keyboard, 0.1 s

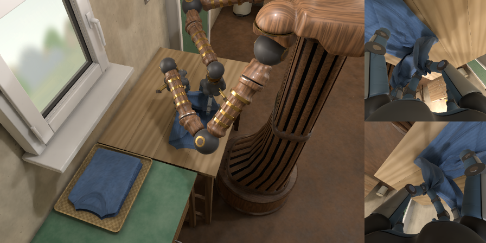R 100 1120 1115, -2 92 39, -98 -10 19, 1, tips 0 -1 177, 116 0 177, 0 20 177, -115 0 177. L -68 1121 1148, 17 93 34, -96 8 26, 1, tips 0 8 179, 116 0 177, 0 -12 179, -116 0 177. Base. Camera 2135, -4 77 63, 100 6 0

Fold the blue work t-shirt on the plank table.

R> a2 f8 s10 x1 L> a2 f8 s10 x1
